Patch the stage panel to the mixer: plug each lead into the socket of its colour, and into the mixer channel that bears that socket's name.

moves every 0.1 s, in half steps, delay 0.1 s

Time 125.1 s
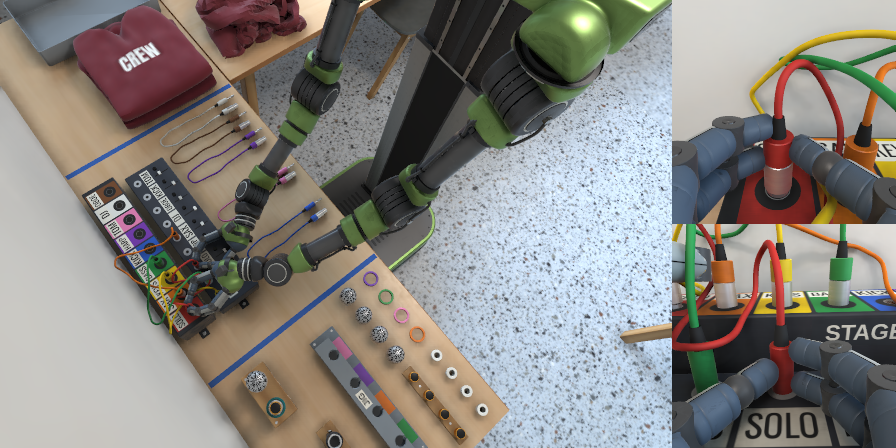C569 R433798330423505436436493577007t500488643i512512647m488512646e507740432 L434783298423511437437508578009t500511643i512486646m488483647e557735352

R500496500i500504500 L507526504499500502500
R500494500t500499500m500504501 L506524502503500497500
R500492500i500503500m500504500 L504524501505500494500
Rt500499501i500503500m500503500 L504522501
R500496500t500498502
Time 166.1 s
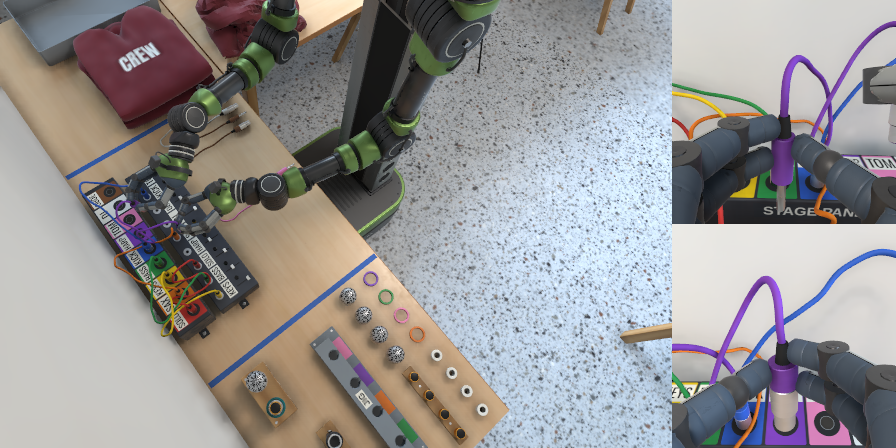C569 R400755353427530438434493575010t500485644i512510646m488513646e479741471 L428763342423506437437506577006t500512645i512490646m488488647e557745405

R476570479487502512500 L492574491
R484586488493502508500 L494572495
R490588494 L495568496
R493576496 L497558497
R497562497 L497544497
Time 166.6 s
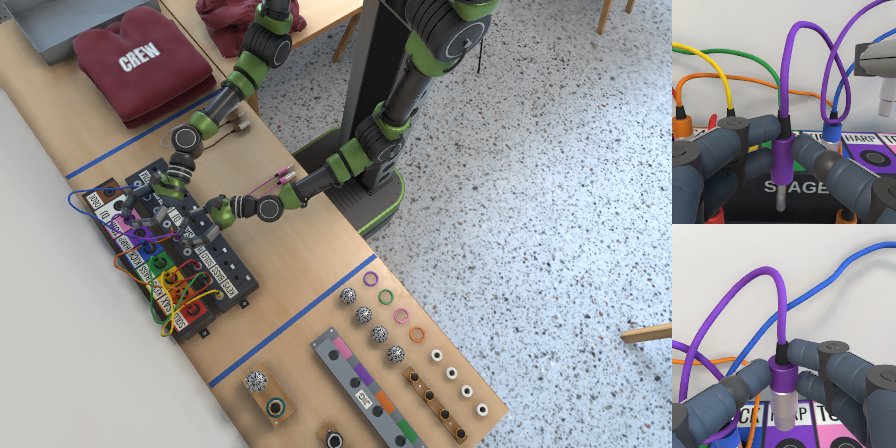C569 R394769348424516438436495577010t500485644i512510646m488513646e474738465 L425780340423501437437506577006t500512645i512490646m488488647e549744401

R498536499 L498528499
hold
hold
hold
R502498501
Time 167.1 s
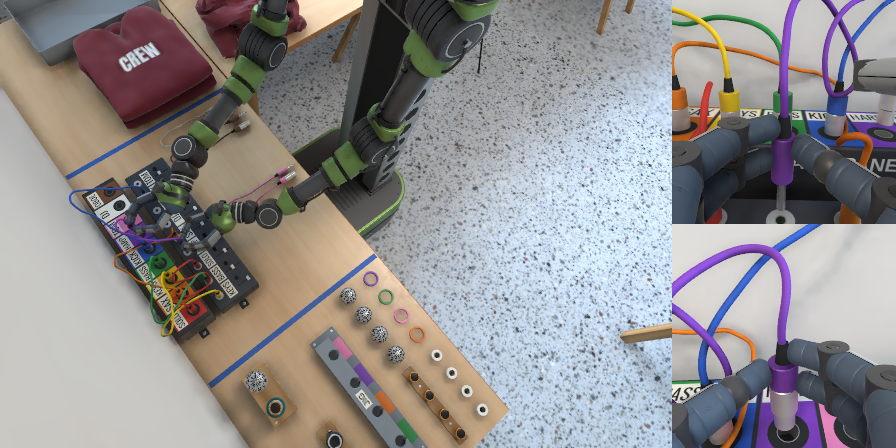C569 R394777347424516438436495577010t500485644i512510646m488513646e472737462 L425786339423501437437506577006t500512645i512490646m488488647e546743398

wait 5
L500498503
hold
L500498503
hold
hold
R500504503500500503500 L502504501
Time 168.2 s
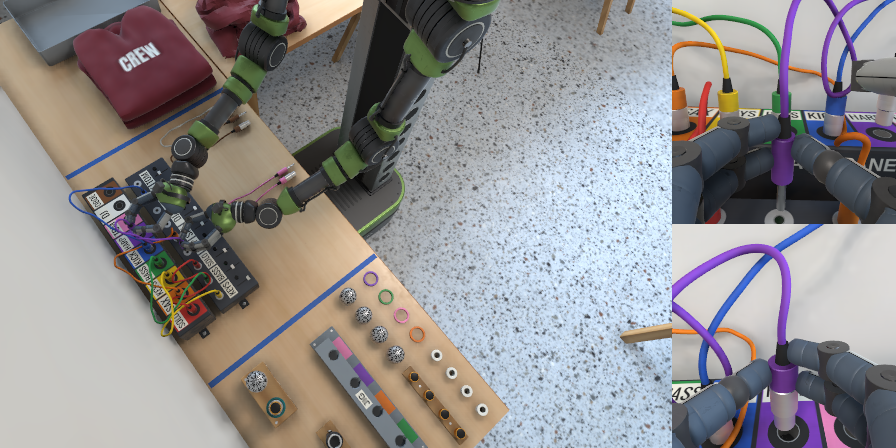C569 R394777347424516438436495577010t500485644i512510646m488513646e472737462 L425786339423501437437506577006t500512645i512490646m488488647e546743398

R500510503500500506500 L502512501
R500516503 L502516501
R500514503500498503500 L502514501
R502514501 L502512501
R502512501 L500512500
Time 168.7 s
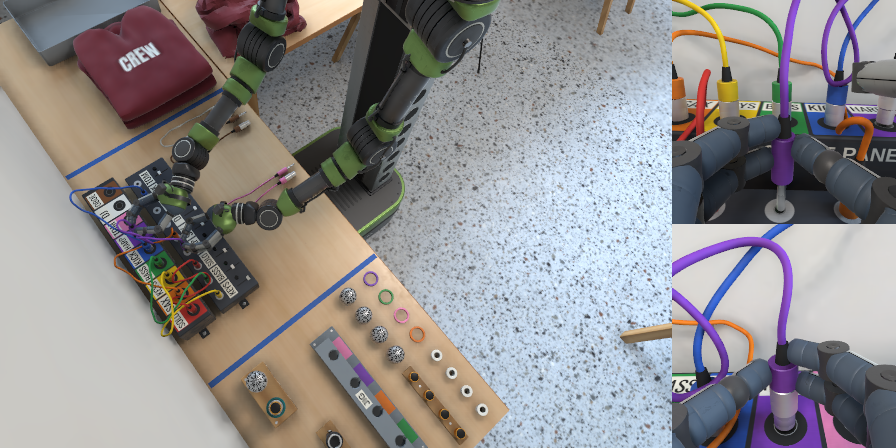C569 R394780348424515437436493576010t500485644i512510646m488513646e471736461 L425789339423501437437506577006t500512645i512490646m488488647e544743398

Lt500484493i500516492m500519491
hold
L502500501501500498500
hold
hold
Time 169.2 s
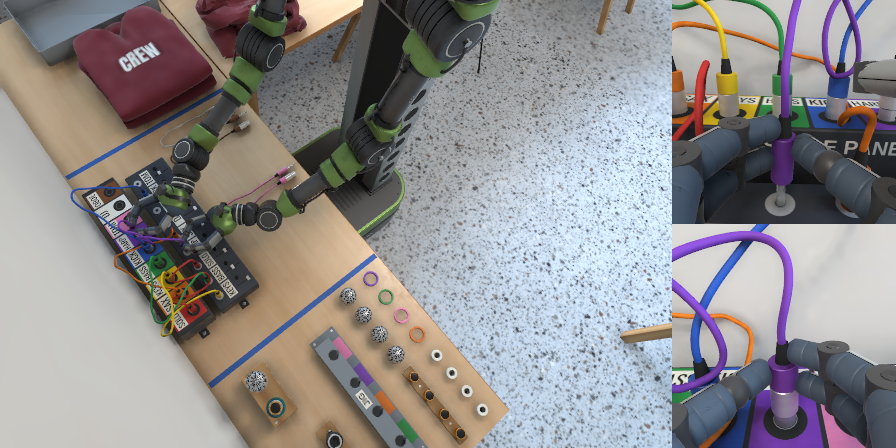C569 R394781348424514437436493576010t500485643i512510646m488513646e470736460 L425790339423501437437506577007t500512645i512490646m488488647e543742397

hold
R502506501 L502508501
R500512503 L502516501
R500518503 L502524501
R500522503 L502526501
R502516501 L502524501
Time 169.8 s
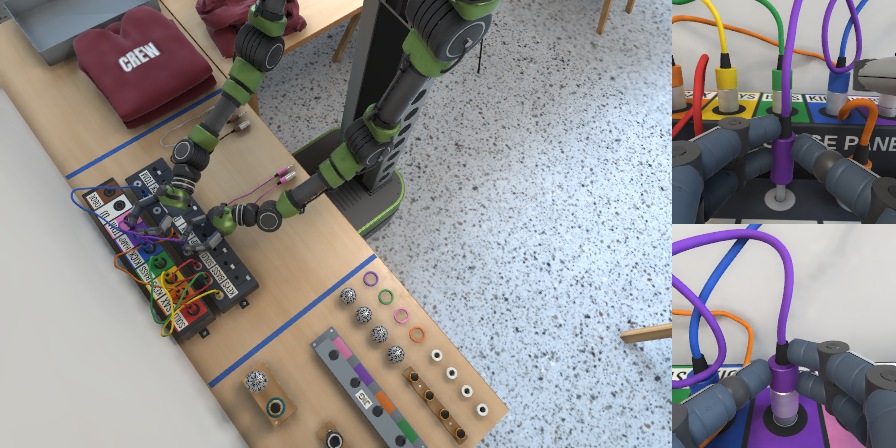C569 R394783348424514437435493576010t500485643i512510646m488513646e470735459 L425792339423501437437506577007t500512645i512490646m488488647e541742396

L502516501
hold
R500512503
hold
hold
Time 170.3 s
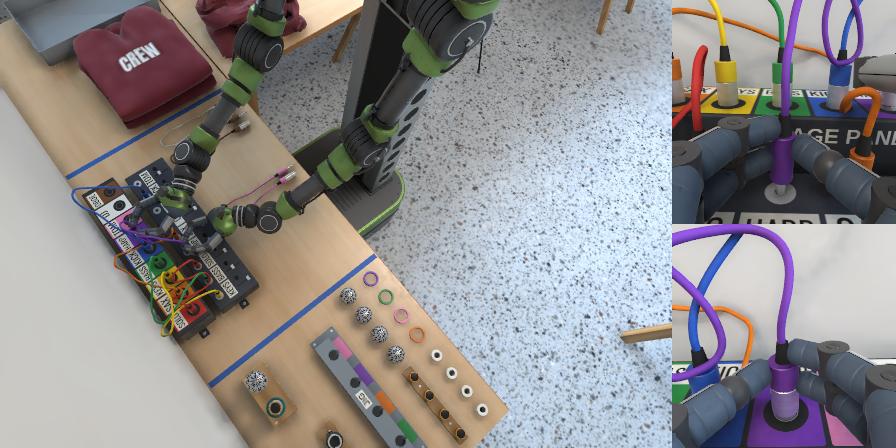C569 R394783348424513437435493576010t500485643i512510646m488513646e469734458 L425793339423501437437506577007t500512645i512490646m488488647e539741395

R500514503 L503520503503500497500
R503518503 L503530503504500495500
R503522503 L502536501505500494500
R503524503 L503540503507500492500t500480490i500514494m500517493
R500520500504500495500
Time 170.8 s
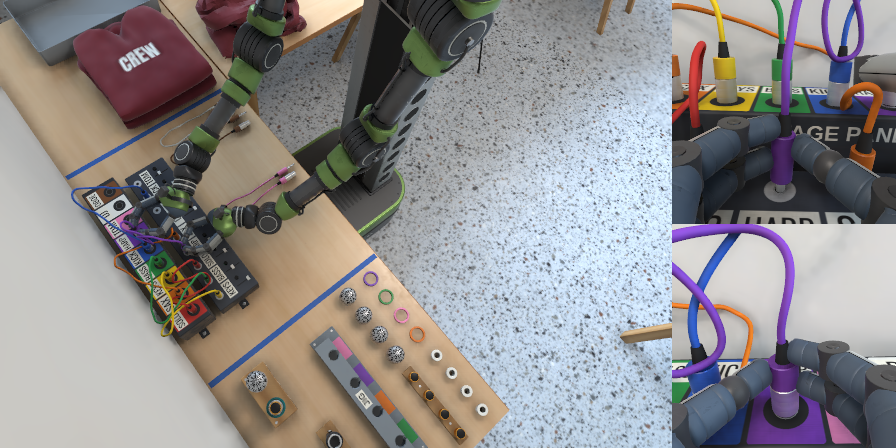C569 R394784348424513437436493576010t500485643i512510646m488514646e468734457 L424794339422501437437506577007t500512645i512490646m488488647e538740394

R499516502505500494500 L503524503
hold
hold
hold
hold
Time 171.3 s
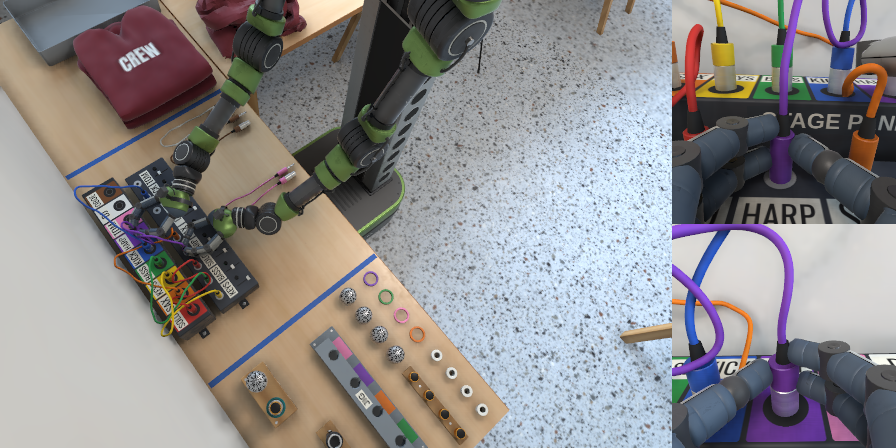C569 R394784348424515437435493576010t500485643i512510646m488514646e468734457 L424796339422503437437506578006t500511644i512489646m488487647e537740393

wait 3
R503510503501502498500 L503510503
R503504503499502502500t500513495i500489495m500487495 L503502503t500486493i500511495m500514494
R503500503t500504499i500496499m500496499 L503500503t500495498i500504498m500505498
R502498504t500499500i500501500m500501500 L503498503t500501500i500499500m500499500
Rt500498500i500502500m500502500 Lt500502500i500498500m500498500
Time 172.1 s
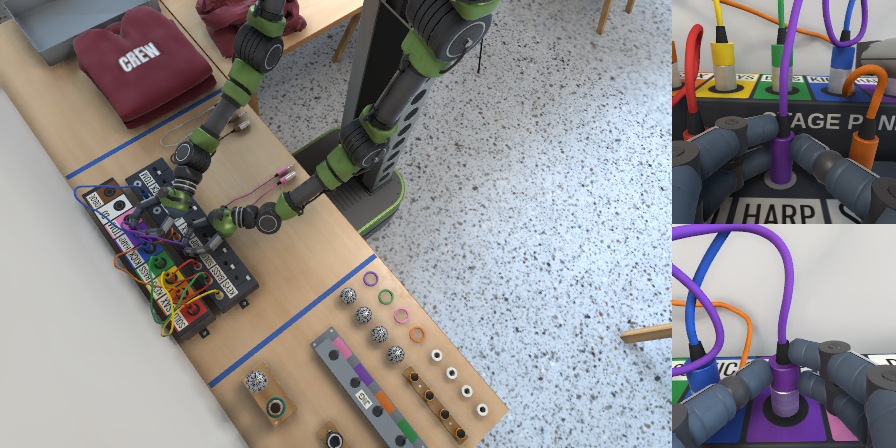C569 R394784348423514437436493577011t500485644i512511646m488514647e469734458 L424796339423505437437506578008t500512644i512488646m488486647e539741395

Rt500497500i500503500m500503500 Lt500503500i500497500m500497500
Rt500497500i500503500m500503500 Lt500504500i500496500m500496500
Rt500497500i500503500 Lt500505500i500494500
Rt500499500 Li500496500m500497499
Rt500501500i500505500m500503500 Lt500503500m500499499
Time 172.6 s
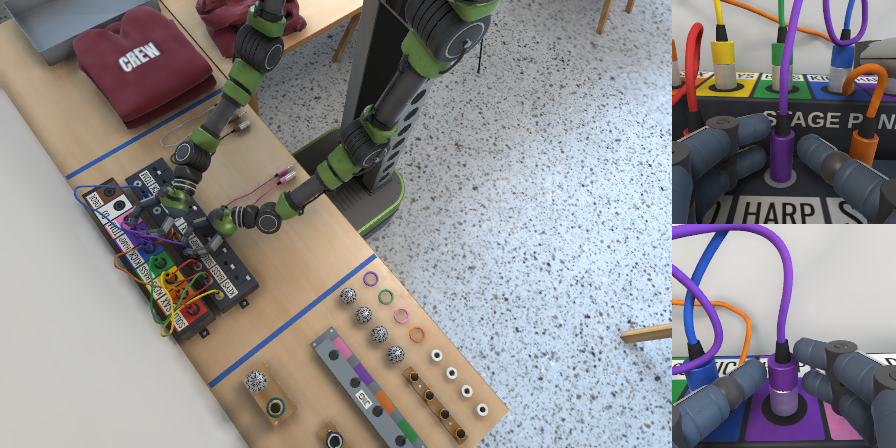C569 R394784348423514437436493577019t500480644i512515646m488518647e470735459 L424796339423505437437506578019t500518645i512482646m488481647e540741395

Rt500500501i500505500 Lt500502501
Rt500498501i500505500
R503496503
Rt500498501
hold
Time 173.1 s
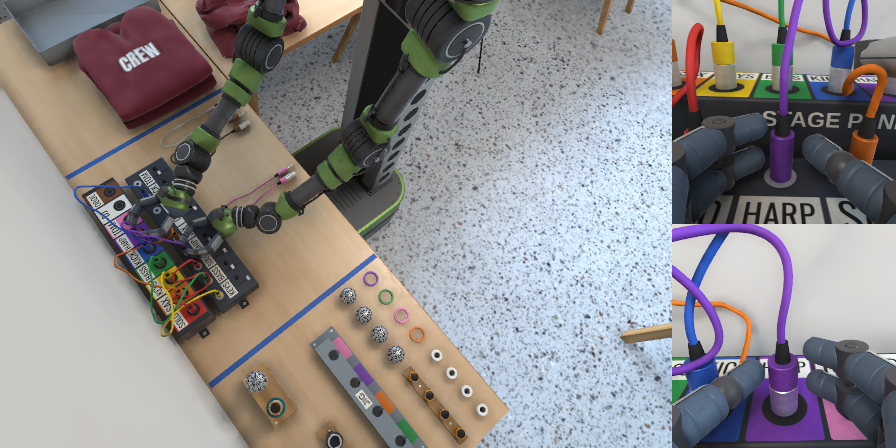C569 R394784348423514437436493577025t500479645i512520646m488521647e470735459 L424796339423505437437506578022t500520646i512481646m488481646e540741395

hold
R518494516 L518494516
R535488530 L536490531
R556476549 L557480550
R567462561 L570468563t500502500i500498500m500498500
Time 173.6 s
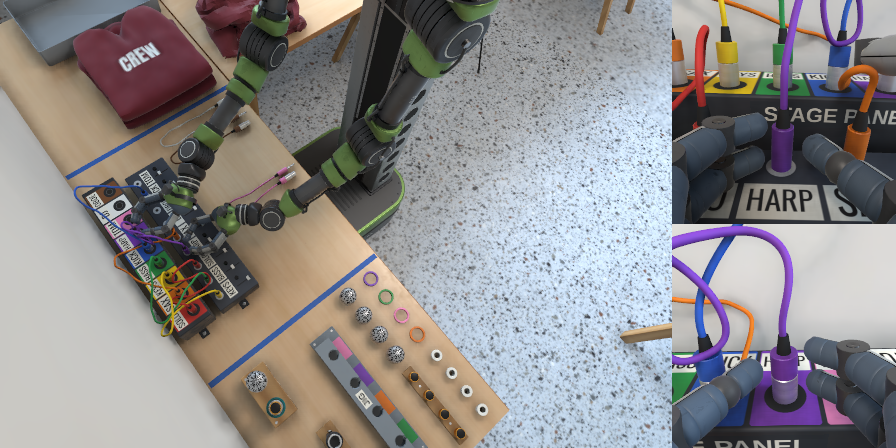C569 R397783350423515437436493577026t500478645i512521646m488521647e473737463 L428795342423506437437506578022t500520646i512481646m488481646e544743398

R577452570501498498500 L580458569503500497500
R582450571505500494500t500502500i500498500m500498499 L583452569508500491500
R577468564513500485500t500504499m500496499 L569460552516500482500
R565492554519502475500t500501500m500498500 L552474532522500474500
R553514543526502467500t500505498i500497499m500496499 L537488516528500468500
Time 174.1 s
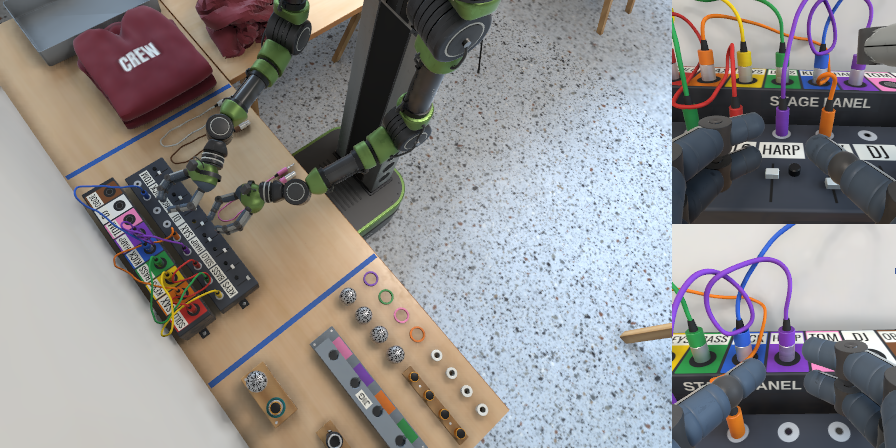C569 R415775364425522438435493576022t500481645i512519646m488519646e488745483 L444787355423515438438506578026t500522646i512479646m488479647e568745411

R545528537530504465500t500499501i500500501m500501501 L532496509530498465500
R547534538530504465500 L533500508530498465500
R551534539530504465500i500501501 L538498512531498464500
R555532543530504462500t500499500m500501500 L544496517531498464500
R560532544530504462500 L547490519530498462500
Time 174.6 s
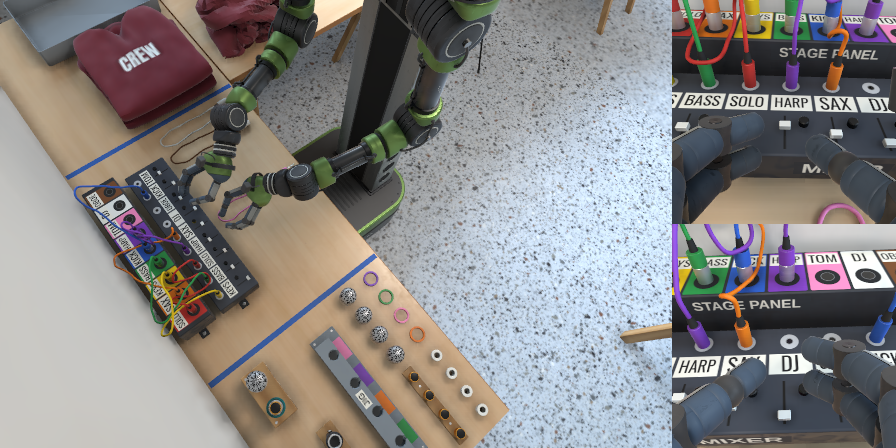C569 R426782372434553447435495576022t500480646i512519647m488519647e492745490 L452787357431547445440505579026t500522646i512479646m488479647e575745415

R563534547531504464500 L550488525530498462500
R566536549530502465500 L551484526531498464500
R569534552530502465500 L556480530531498464500
R573532553529502464500 L560474531531498464500
R578530554530502462500 L561470534531500464500
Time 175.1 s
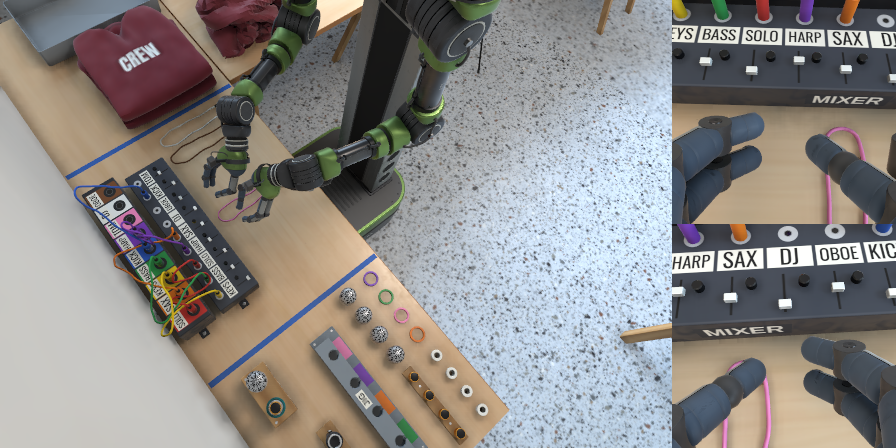C569 R441790382452579463435496576022t500480645i512519647m488519647e494745494 L464784363449575458440505580026t500522646i512479646m488479647e577744416

R578532557530502462500 L558466534529500467500
R579530558531502464500 L549468532525500471500
R581528560531502464500 L539474526518500479500
R585524561530502465500 L524484515512500486500
R587520562529502464500 L512492508
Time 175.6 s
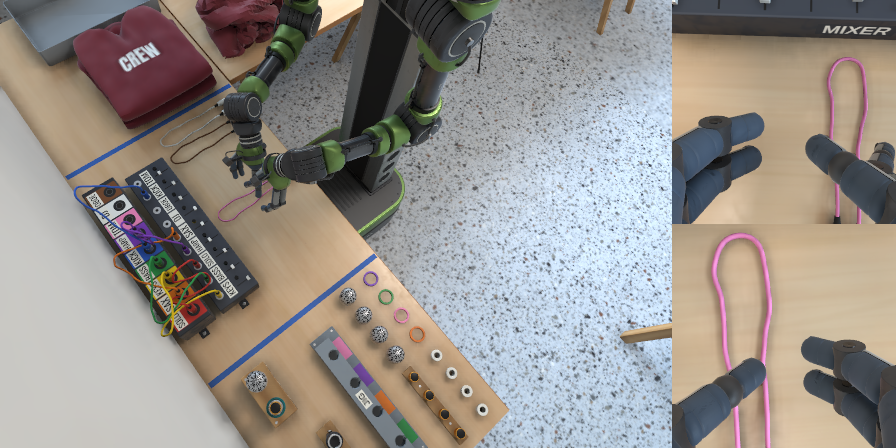C569 R459797394476596483436498577022t500480645i512519647m488519647e495745496 L475779369468591473441503581026t500522646i512479646m488479647e575745416

R584516559529504464500
R579512555527502465500
R567506548524502473500
R552502537518500479500
R533500523
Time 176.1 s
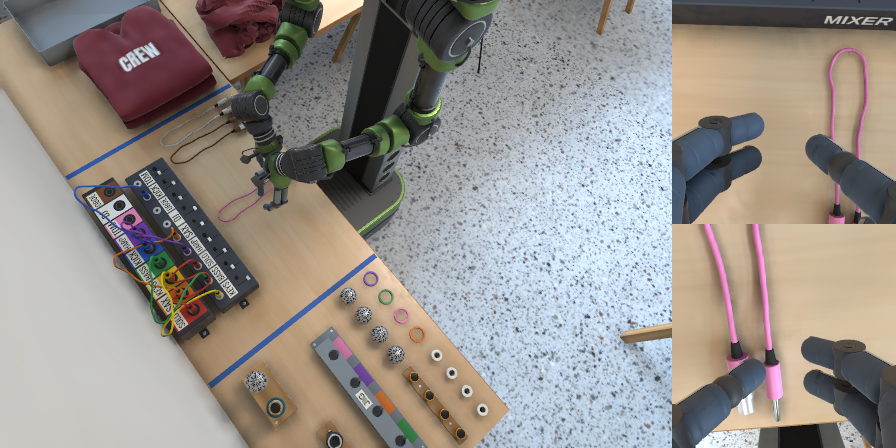C569 R477800406500600502437499578022t500480645i512519647m488519647e496745499 L476778370470592474441503581026t500522646i512479646m488479647e574745415

R516500512505500494500
hold
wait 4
R500500500
hold
hold
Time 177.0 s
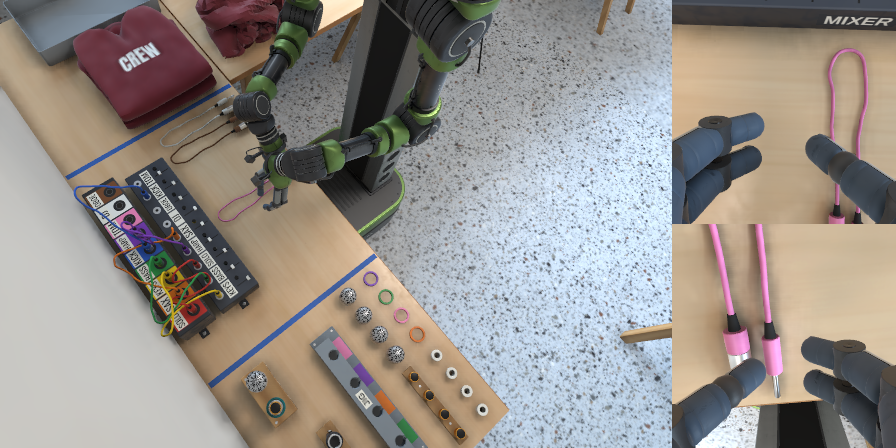C569 R480801408505600505437499578022t500480645i512519647m488519647e496745499 L476778370470592474441503581026t500522646i512479646m488479647e574745415

hold
R507520501500502500500
R514538499
R514546499500502500500
R510540498
R504532498
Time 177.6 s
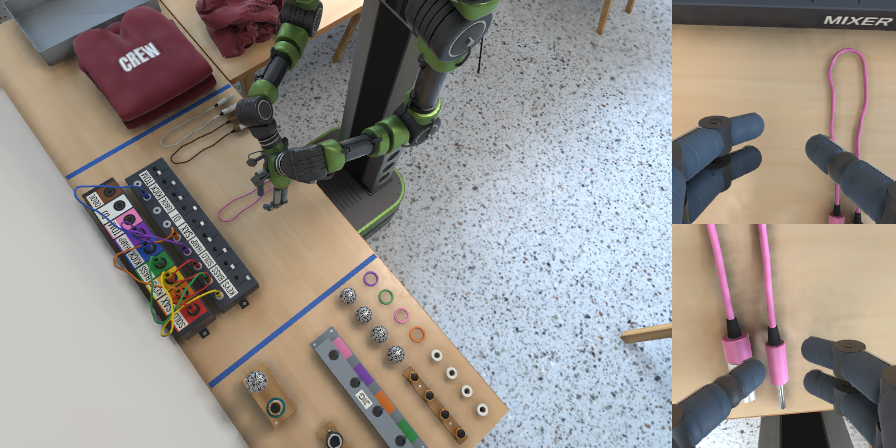C569 R481806407505600505438499578022t500480645i512519647m488519647e496745499 L476778370470592474441503581026t500522646i512479646m488479647e574745415

R503526500
R504522498
R504518498t500504500i500495500m500495500
R504510498i500494500
R503508500t500505500i500495500m500494500
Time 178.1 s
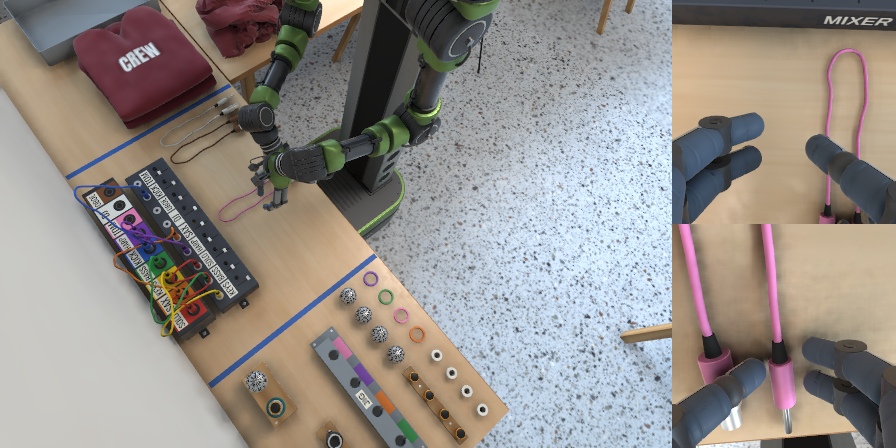C569 R482811407505600505438499578022t500481645i512520647m488518647e496745499 L476778370470592474441503581026t500522646i512479646m488479647e574745415

R503506500t500505500i500494500m500494500
Rt500505500m500494500
Rt500499500m500499500
Ri500495500m500500499
Ri500495500
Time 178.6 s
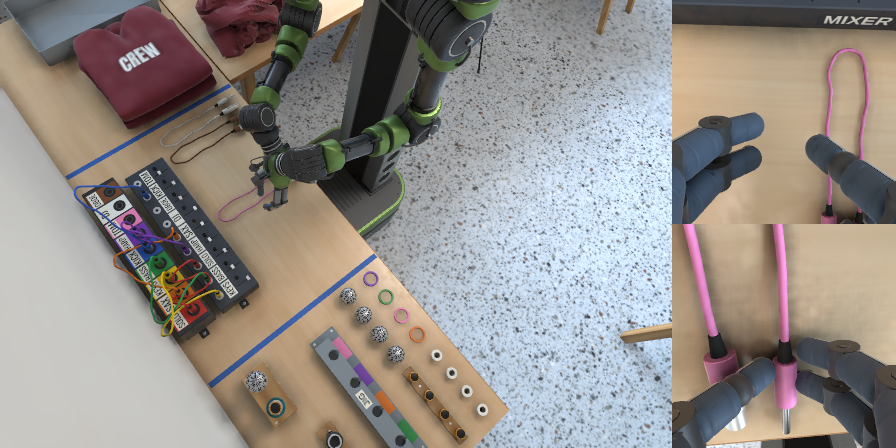C569 R482811406504600505438499578012t500486646i512516647m488514648e496745499 L476778370470592474441503581026t500522646i512479646m488479647e574745415

Ri500495500
Ri500495500
Ri500495500
Ri500495500
Ri500495500
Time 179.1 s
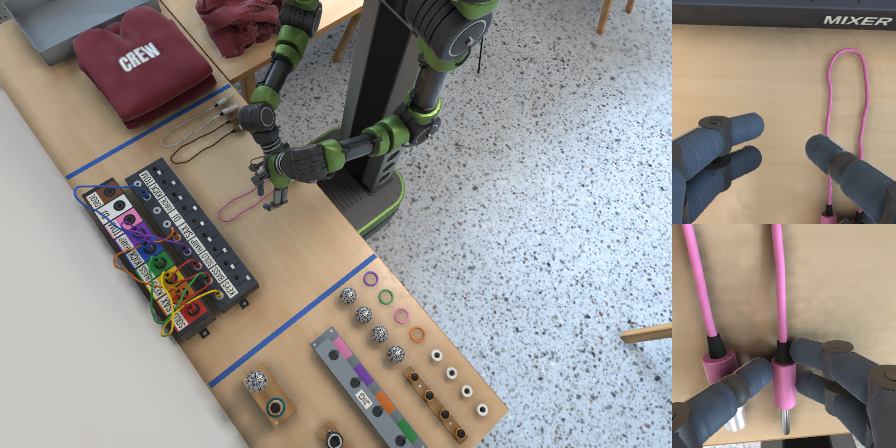C569 R482811407504600505438499578012t500484645i512512646m488514647e496745499 L476778370470592474441503581026t500522646i512479646m488479647e574745415

Ri500495500
R502504501i500495500
Rt500504499i500497499m500497499
Rt500512495i500492496m500491496
Rt500519491i500487494m500485494
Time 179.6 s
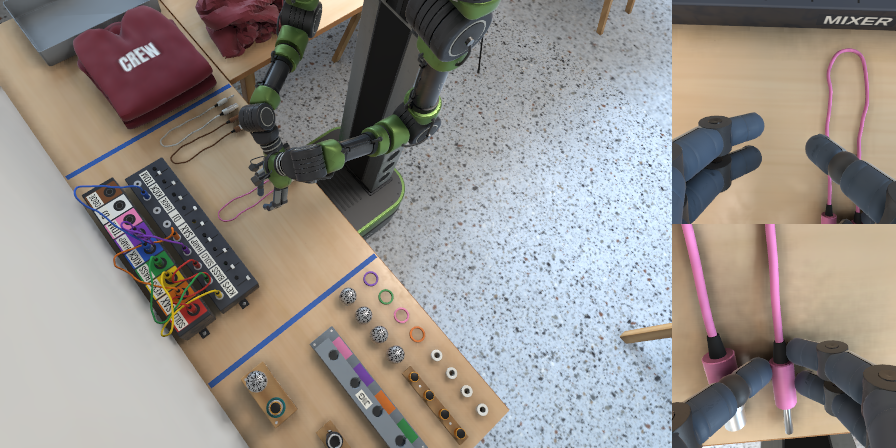C569 R482811407504600505438499578010t500485645i512510646m488513646e496745499 L476778370470592474441503581026t500522646i512479646m488479647e574745415

Rt500520490i500485493m500484493
hold
Rt500517492
hold
R504498501
R503482503
R500462503
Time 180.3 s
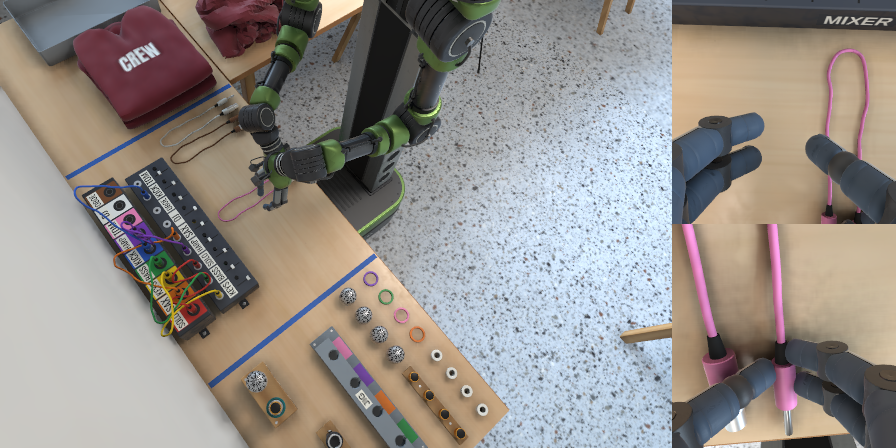C569 R482811407505600505438499578007t500487644i512509646m488512646e496745499 L476778370470592474441503581026t500522646i512479646m488479647e574745415

R489442504497500503500
R474434509495500506500 L502500504501500498500
R449438519488500514500 L504514517504498493500
R427446526484500518500 L505530534510498485500
R410450530480500523500 L511550555517498478500
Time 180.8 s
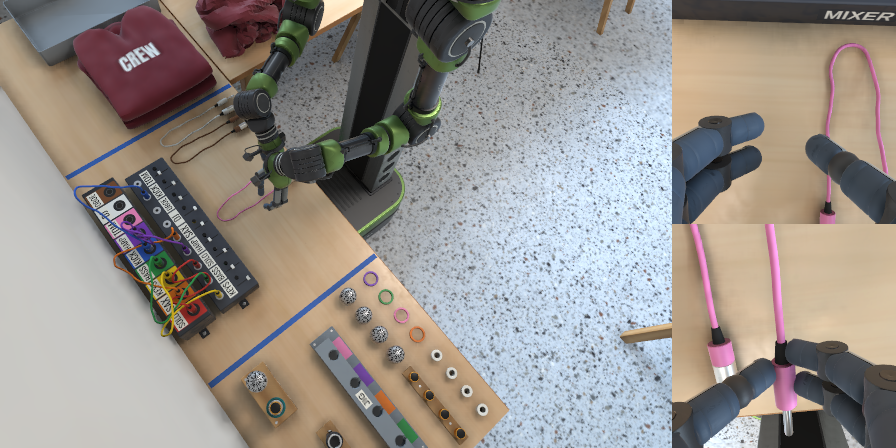C569 R476799408500600501438499578007t500487644i512509646m488512646e497745501 L476780371472593475441504580026t500522646i512479646m488479647e574745415

R406452532481500525500 L515560568525496471500
R410454530482500524500 L520566581529496467500
R420456528483500522500 L520564586529494464500
R436464522486500517500 L520558586527494465500
R453472517490500515500 L520550581526496467500
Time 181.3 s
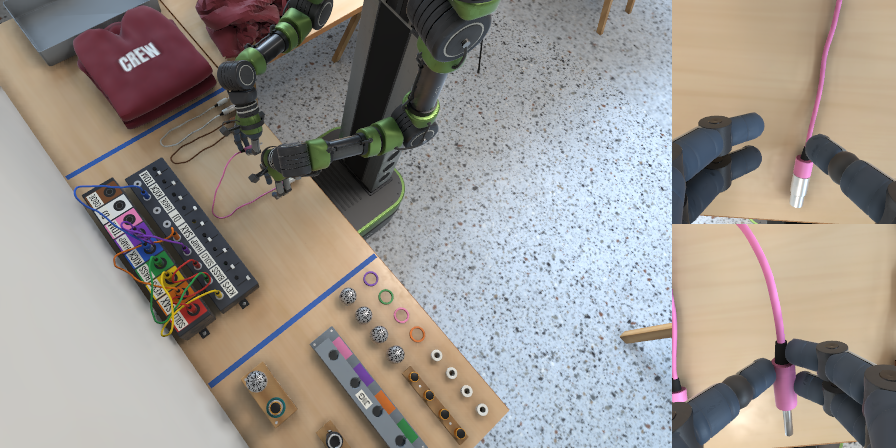C569 R457789415483598487438500578007t500487644i512509646m488512646e503744507 L481793387496600492439504579026t500522646i512479646m488479647e573745413

R472482510 L516538567524496473500
L512526550518498479500
R497498503499502502500 L508514531510498488500
R502500501
hold
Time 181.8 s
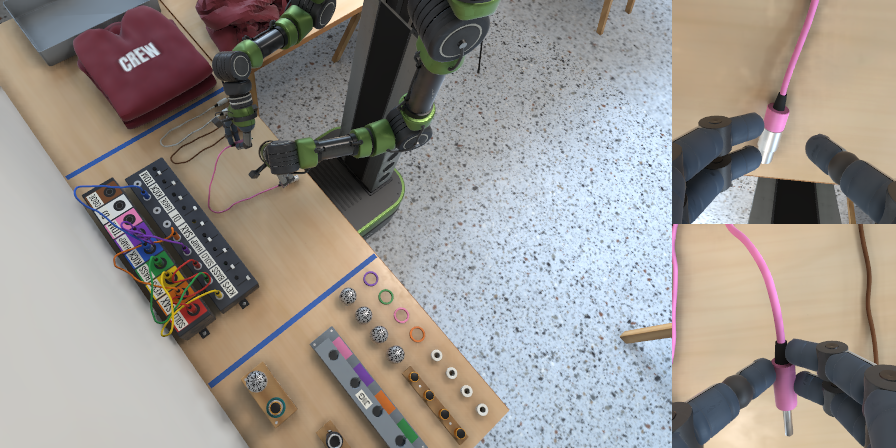C569 R452787417478596484438499579007t500487644i512509646m488512646e505744508 L484800399513599505438505578026t500522646i512479646m488479647e569745411

hold
hold
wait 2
L503504500500506500500
L504512498503512500500
L508518497503520500500
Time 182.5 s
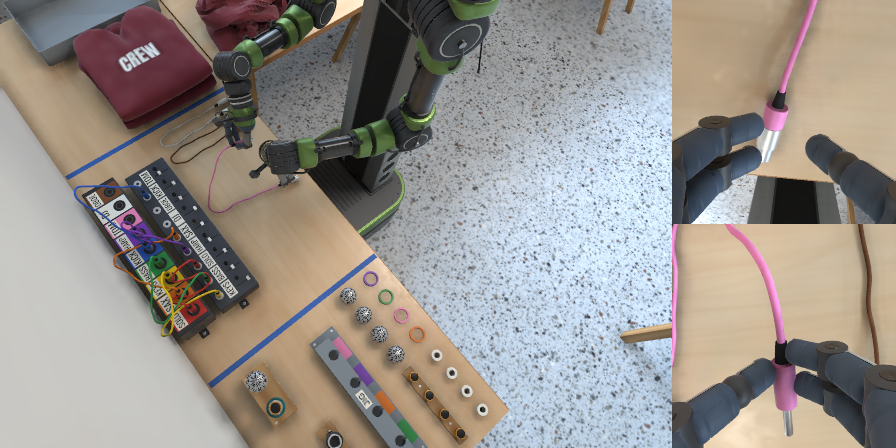C569 R452787417478596484439499579007t500487644i512509646m488512646e505744508 L484800399513599505438504579026t500522646i512479646m488479647e569745411

L510522495500522500500
L510526495500522500500
L508528497500518500500
L504526498
L503526500
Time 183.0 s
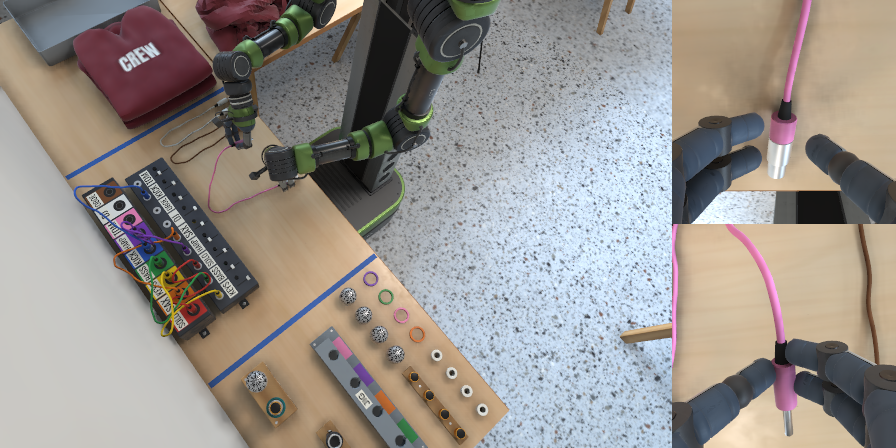C569 R452787417478596484439499579007t500487644i512509646m488512646e505744508 L486805398514599504451504587026t500522646i512479646m488479647e568745410

L500524500
L502522501t500496500i500503500m500504500
L502516501t500495500i500504500m500505500
L502510501t500495500i500504500
Lt500495500i500504500m500505500
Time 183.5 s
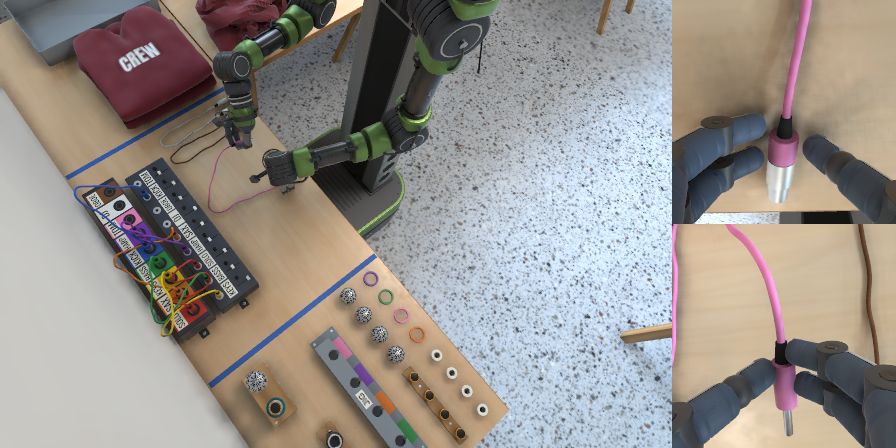C569 R452787417478596484439499579007t500487644i512509646m488512646e505744508 L486811398514599504452504588021t500519646i512481646m488482647e567745410

Lt500495500i500504500m500505500
L503502500t500499500i500504500m500500499
Li500504500m500500499
Li500504500
Li500504500
